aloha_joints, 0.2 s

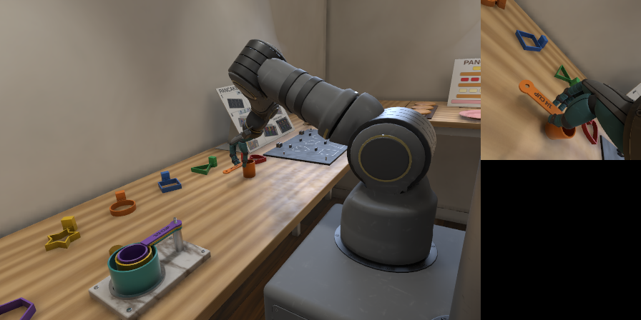R joints -1 60 -57 84 -86 -50 99, 547 -278 919, 0 -1 -100, 99 -13 0, 16, tips 13 24 105, 21 51 106, 5 52 106. Torso joints 588. Base. Camera -19 465 1254, 57 -75 -33, -81 -58 -7
[-0.023, 1.053, -0.986, 1.472, -1.500, -0.881, 1.735, 0.19, 0.013, 0.024, 0.105, 0.021, 0.051, 0.106, 0.005, 0.052, 0.106, 0.588, 0.000, 0.000, 0.000]

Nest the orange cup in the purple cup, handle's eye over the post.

[-0.023, 1.053, -0.986, 1.472, -1.500, -0.881, 1.735, 0.00, 0.014, 0.039, 0.101, 0.019, 0.045, 0.104, 0.005, 0.047, 0.103, 0.588, 0.000, 0.000, 0.000]
